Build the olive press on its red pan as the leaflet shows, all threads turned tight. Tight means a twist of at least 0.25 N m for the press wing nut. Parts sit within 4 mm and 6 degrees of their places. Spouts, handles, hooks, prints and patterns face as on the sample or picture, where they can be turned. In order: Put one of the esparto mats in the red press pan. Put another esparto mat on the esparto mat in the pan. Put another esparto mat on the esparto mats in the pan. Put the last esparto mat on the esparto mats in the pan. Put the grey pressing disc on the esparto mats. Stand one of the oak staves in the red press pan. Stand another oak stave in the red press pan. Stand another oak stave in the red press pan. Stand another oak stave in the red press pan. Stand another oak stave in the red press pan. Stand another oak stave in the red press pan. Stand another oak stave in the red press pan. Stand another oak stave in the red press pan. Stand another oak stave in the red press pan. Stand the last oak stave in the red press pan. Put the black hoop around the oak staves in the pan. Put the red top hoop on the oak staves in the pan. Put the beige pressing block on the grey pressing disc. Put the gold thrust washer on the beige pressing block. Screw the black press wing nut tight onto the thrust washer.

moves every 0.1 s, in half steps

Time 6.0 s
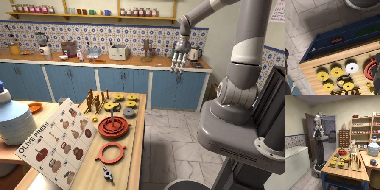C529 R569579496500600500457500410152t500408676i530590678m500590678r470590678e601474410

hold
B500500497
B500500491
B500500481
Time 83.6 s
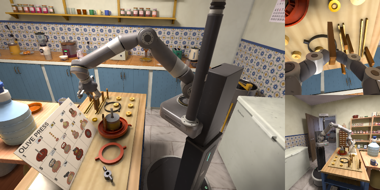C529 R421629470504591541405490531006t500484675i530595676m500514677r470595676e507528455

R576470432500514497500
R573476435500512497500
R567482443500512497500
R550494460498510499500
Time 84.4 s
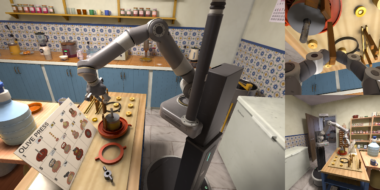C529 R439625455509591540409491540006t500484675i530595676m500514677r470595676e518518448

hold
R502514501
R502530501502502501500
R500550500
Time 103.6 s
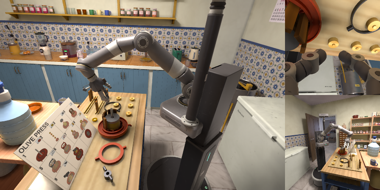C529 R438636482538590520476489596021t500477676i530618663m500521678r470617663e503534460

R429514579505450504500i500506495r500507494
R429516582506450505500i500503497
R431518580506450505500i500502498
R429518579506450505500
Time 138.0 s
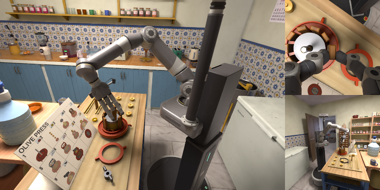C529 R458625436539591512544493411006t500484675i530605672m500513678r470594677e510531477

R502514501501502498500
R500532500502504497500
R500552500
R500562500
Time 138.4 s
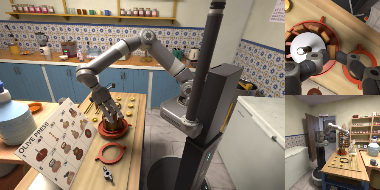C529 R458634436541591512542493410006t500484675i530605672m500513678r470594677e507534477

R502556501
R500546500
R500536500
R500526500
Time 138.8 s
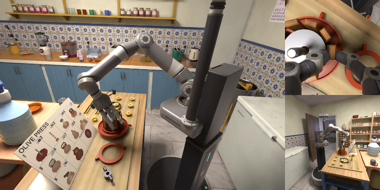C529 R458644436541591512542493410006t500484675i530605672m500513678r470594677e504539478

R500520500
R500518500
R500516500
R502516501
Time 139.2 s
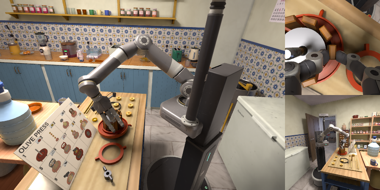C529 R458648436540591512542493410006t500484675i530605672m500513678r470594677e502541479

R502516501e494512508
R500514500e495512506
R500508500e498506503
hold
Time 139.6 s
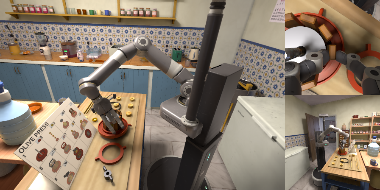C529 R458650436540591512542493410006t500484675i530605672m500513678r470594677e501543480

hold
hold
R500498500t500507497i500502499m500488495
Rt500499500i500501500m500499500
R500498500t500498500m500501500
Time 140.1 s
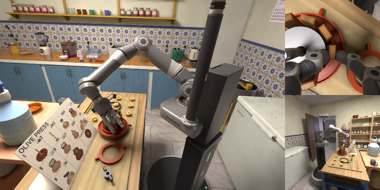C529 R458650436540591512542493410008t500483676i530606672m500514678r470594677e501543480

R500496500t500497500m500503500
R500480500t500497500m500503500
R500460503t500497500i500501499m500504500r500502499
R496434509500506500500i500506496r500509496
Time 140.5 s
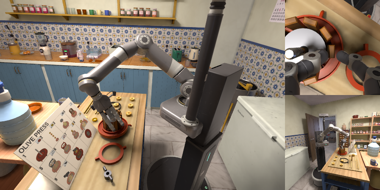C529 R458644436540591512542493409015t500479676i530604673m500518678r470595676e503541479

R489416519500516500500t500497500i500508495m500504500r500517491
R473418543500534500500t500497500i500515489m500503500r500522486
R460436567500552500500i500510493m500503500r500518487
R450466585500564500500t500498500i500508494r500512491e509514542
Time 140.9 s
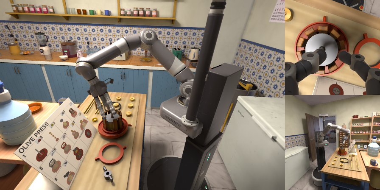C529 R451627447541591499513493401021t500477676i530616664m500521678r470618663e509534482

R445494594500570500500i500509492r500508493e502530551
R444514596498574499500r500505496e498538553
R444522596500574500500r500503497e498540550
R445524594500572500500i500505496
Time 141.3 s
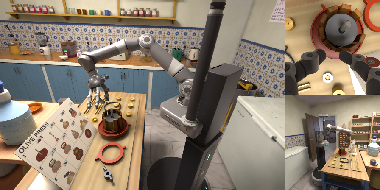C529 R438630467535591477458493410023t500476676i530620661m500522678r470624658e509542493

R447524592500572500500
R445524594500574503500
R445524594500574503500i500504496
R448524594502574501500
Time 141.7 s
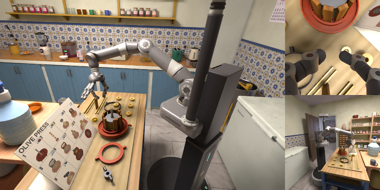C529 R426635488517591462416494446023t500476676i530623659m500522678r470624657e510551502

R448524591502572501500
R446526590500572503500i500504496
R446530590500572503500e511534533
R451538583503568502500e507534530
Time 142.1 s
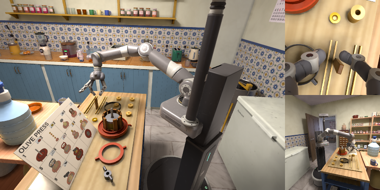C529 R414641508495591459400494498023t500476676i530622659m500522678r470624657e510559509

R458544571503558502500
R472542544500538503500i500504496
R485536521500518503500
R495522506
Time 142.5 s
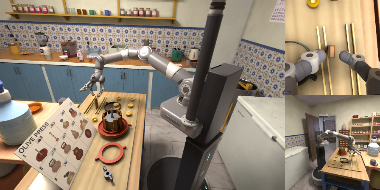C529 R408650516485591462403493522023t500476676i530622659m500522678r470624657e510565512

R498508499502502501500i500503498
hold
hold
R500514500
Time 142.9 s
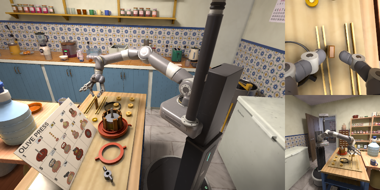C529 R408650516484591463403493523023t500476676i530624657m500522678r470624657e510565512

R500528500t500504500m500496500
R500534500m500495500
R500530500t500505500m500495500
R501518498t500504500m500495500
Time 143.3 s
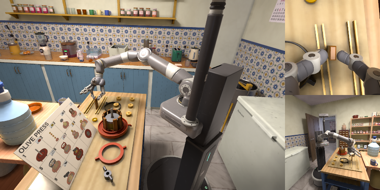C529 R408657516485591462403493523014t500480676i530625657m500518678r470624657e510568513

R502506501t500504500m500495500
Rt500504500m500495500
Rt500504500m500494500
R500500500t500503499i500499501m500494498r500499501
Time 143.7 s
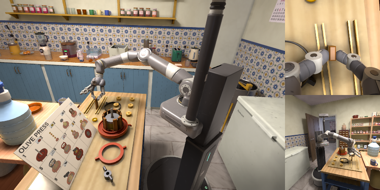C529 R408657516484591463403493523009t500482676i530625657m500515679r470624657e510568513

Rt500508496i500494505m500485493r500495505
R500498500t500514493i500493506m500478488r500493506
R500482500i500492506m500478489r500493506
R502464497500498500500t500515494i500492506m500478489r500492506
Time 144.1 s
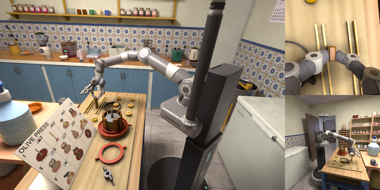C529 R408655516484591463403493523006t500483675i530617663m500513678r470618663e510567513

R511444478500488500500i500492506r500492506
R521430458500476500500i500492505r500492506
R532430437500462500500i500492505r500492505
R538440421498454499500i500492505r500492505
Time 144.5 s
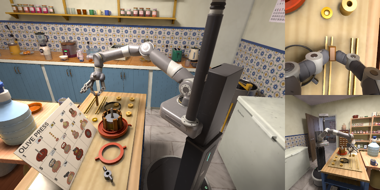C529 R414641505492591460400492501006t500483675i530607669m500513678r470608670e512558510

R540450415498450499500i500492505r500493504
R543454412500448497500i500492505r500493504
R547454410500448497500i500492504e503464475
R547456410498448499500r500495502
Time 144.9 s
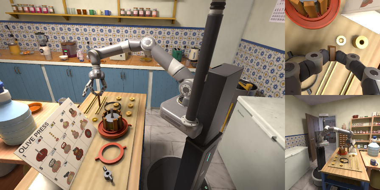C529 R424630486508592461408492463006t500483675i530598675m500513678r470601674e514548505

R544458411498448499500
R543458408501446498500i500497501r500497501
R545458406500446497500r500496502
R545456409500448497500
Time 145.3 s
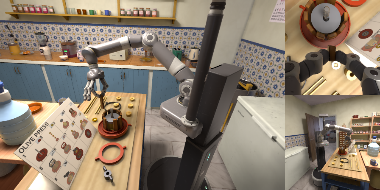C529 R434621466523592467430493429006t500484675i530594676m500513678r470596676e514539497

R547458410500448497500
R546460407498446499500e497474460
R546472405500446500500e494480461
R546490407501448498500
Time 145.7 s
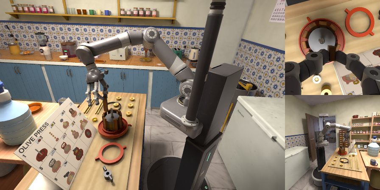C529 R444614446534592480464493407006t500484675i530594676m500513678r470594677e514533488

R537524423500456497500
R525554446498468499500
R513556475498484499500
R506540492
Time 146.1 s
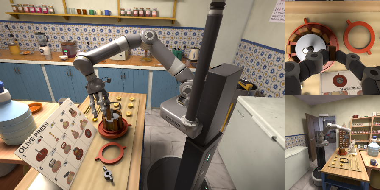C529 R449624436539591487483493402006t500484675i530594676m500513678r470594677e510534483

R501520498
R500506500
hold
hold
R500514500502500501500
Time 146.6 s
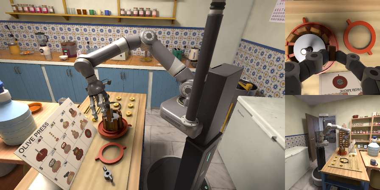C529 R449625436539591487483493402006t500484675i530594676m500513678r470594677e509535484

R501530498502502501500
R501550498502502501500
R500562500
R500558500
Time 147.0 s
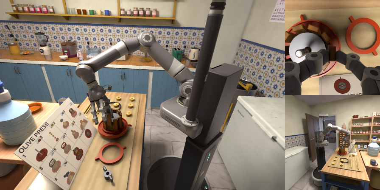C529 R449636436538592488482494402006t500484675i530594676m500513678r470594677e507539485

R500546500e486524512
R500534500
R499526502
R500520500
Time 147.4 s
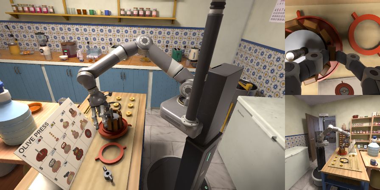C529 R449644436538592488482494402006t500484675i530594676m500513678r470594677e504543486

R502518501
R502516501
R500516500
R500516500
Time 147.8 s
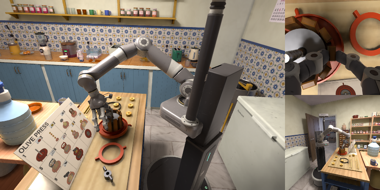C529 R449648436538592487482494402006t500484675i530594676m500513678r470594677e503545486

R500514500
hold
hold
hold
Rt500507497m500489495
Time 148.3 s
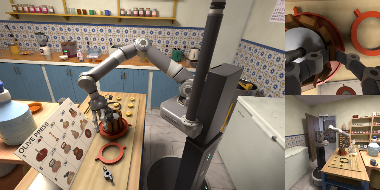C529 R449650436538592488482494402006t500483675i530594676m500513678r470594677e502546487

Rt500499500m500499500
R502498501t500498500m500501500
R502496501t500497500m500502500
R500482500t500497500m500503500
R498466503t500497500m500504500
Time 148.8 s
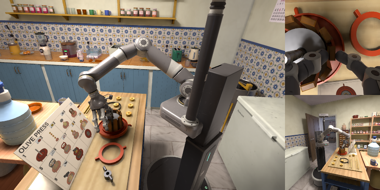C529 R449648436538592487482494402012t500480675i530594676m500516678r470594677e503545487

R485450516500498500500i500504498m500504500r500504498
R471446533501496498500t500497500i500515492m500505500r500517491
R452468554502492497500t500489500i500520489m500512500r500523486
R439496569501490496500t500481500i500520488m500519500r500522486
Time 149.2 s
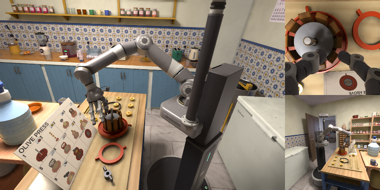C529 R443639443539592489486495401022t500476676i530606670m500522678r470608670e503544484

R434520576501490496500t500475500i500516488m500525500r500514490
R437532575502490497500t500472500i500511491m500527500r500509493e460564487
R446538577504488498500t500471500m500528500
R452542582504488498500t500471500i500504497m500528500r500502498
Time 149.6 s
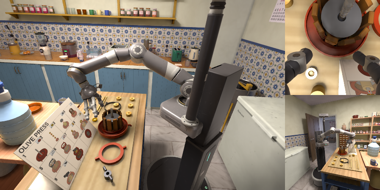C529 R429644460542590493493495400081t500447676i530623658m500552679r470623659e494557481

R461542586504488498500t500471500m500528499
R472542591503488500500t500473500m500526499r500501499
R488542593503488500500t500482500m500518499
R503540594504490498500t500490500r500501499
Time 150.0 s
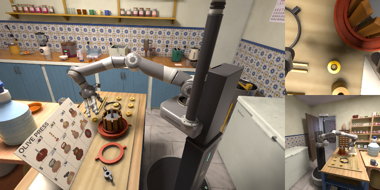C529 R423653480544590498502496400146t500416677i530625657m500585678r470624657e489570480

R515538594504490498500t500495500
R524538592504488498500t500495499
R529536591504488498500t500497499e515514544
R532536588503490500500e517510547
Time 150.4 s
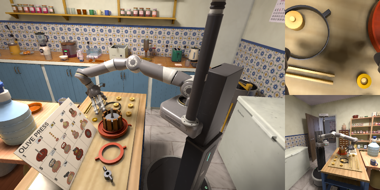C529 R428662501546589503510498401152t500410676i530625657m500588678r470625657e491574488

R531538583501492498500
R528534573501492498500
R520530550503494500500
R511522528503496500500
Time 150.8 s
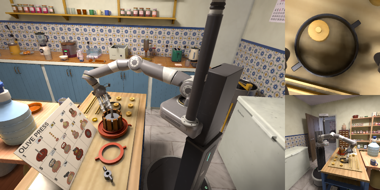C529 R434670517546588507516499401152t500410676i530625657m500588678r470625657e494577495

R504512511
hold
hold
hold
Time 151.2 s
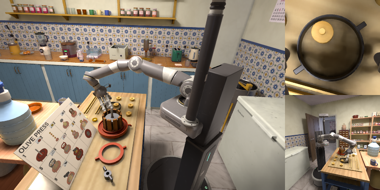C529 R435671518546588508517500401152t500410676i530625657m500588678r470625657e494578495

R500510500
R500520500
R500528500
R500530500t500505500m500495500
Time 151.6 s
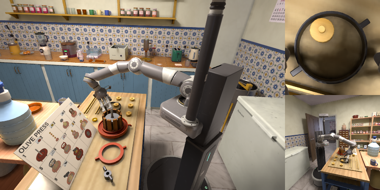C529 R435676518547588508517500401152t500410676i530625657m500588678r470625657e494580495

R500528500m500494500
R500522500t500505500
R500512500t500504500m500495500
Rt500499500m500495500
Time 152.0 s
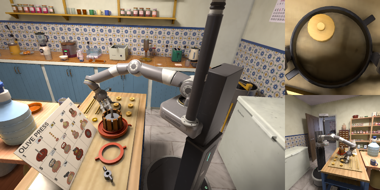C529 R434680518546588508517500401141t500415676i530625657m500580678r470625657e493584495

Rm500495500
Rm500495500
Rm500495500
Rt500502500m500498500
Rt500512503i500498502m500484503r500497503
Rt500523505i500494505m500467503r500493506
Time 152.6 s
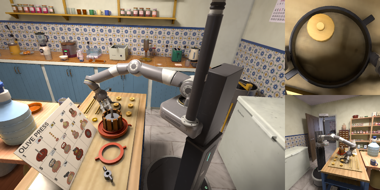C529 R435680518546588508517500401137t500415676i530624658m500575678r470624658e493584495

Rt500531505i500493506m500454501
Ri500492506r500492506
Rt500531504i500492506m500454499r500492506
R500498500i500492506r500492506
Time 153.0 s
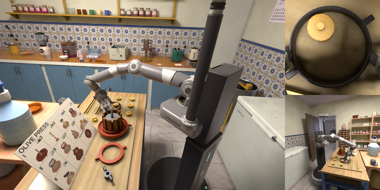C529 R434680518546588508517500401134t500417676i530614665m500575678r470614665e493584495

R500490500i500492505r500492505
R500480500i500492505r500492505
R502468501i500492505r500492505
R500458500i500492505r500492505
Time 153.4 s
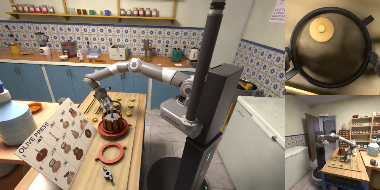C529 R435675518546588508517500401134t500417676i530605672m500575678r470605671e494581495

R500438500i500492504r500492504
R500418497e510454500
R503404490500496500500
R507402478500492497500i500496501r500496502
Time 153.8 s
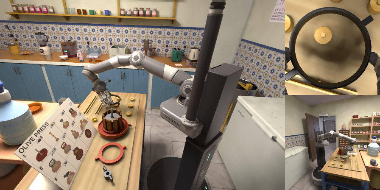C529 R435657517546589509519500402135t500416676i530598675m500574678r470598675e496569495

R509404462500488497500
R513412445500482497500
R518426431501476498500
R519438420502472497500e523432472
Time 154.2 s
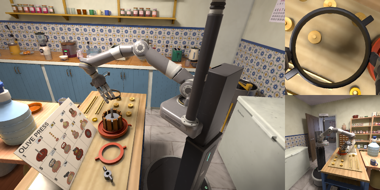C529 R438639504544588517535500406134t500417676i530594676m500575678r470595676e501552490

R521450408501470496500
R521460404501468496500
R524464403500466497500
R524464403500466497500
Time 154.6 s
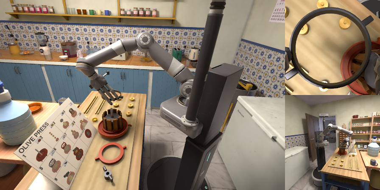C529 R443630483540587528558500418134t500417676i530594676m500575678r470595676e506539483

R524464403502466497500
R523466402502466497500e514466461
R524472401500466497500
R524482403500466497500
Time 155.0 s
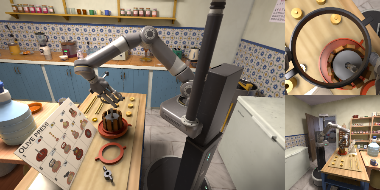C529 R448624461532586539578500437134t500417676i530594676m500575678r470595676e510530474

R525506406501468498500
R521532414501472498500
R513558442501480498500
R508572469500488500500e470534497
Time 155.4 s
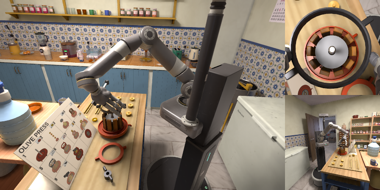C529 R451633446524585546588500453134t500417676i530594676m500575678r470595676e507530466

R504560488498496499500
R501538498
R500516500
hold
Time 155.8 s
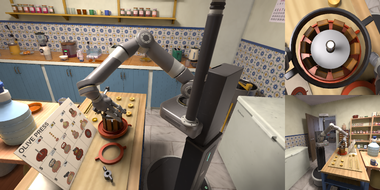C529 R452641445524586546589499454134t500417676i530594676m500575678r470595676e503535467

R502498501
hold
R500500500
R498508499
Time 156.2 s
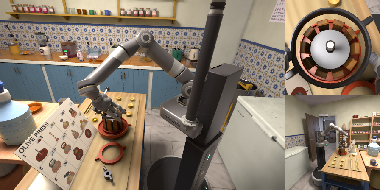C529 R452641445524586545589499454134t500417676i530594676m500575678r470595676e503535467

R498516499
R498520499
R501520498
R501520498
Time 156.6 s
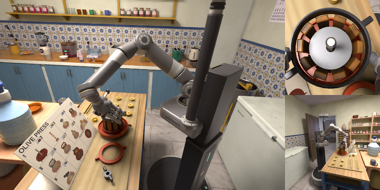C529 R451645445524586545589499454134t500417676i530594676m500575678r470595676e501538467

R501524498
R500542500
R502556501
R502556501e477536508
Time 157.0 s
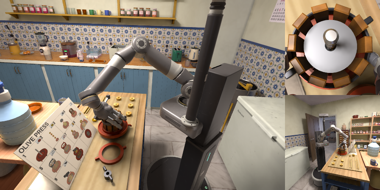C529 R451657445525586546589499454134t500417676i530594676m500575678r470595676e498543467

R500546500
R500534500
R500520500
R501508498
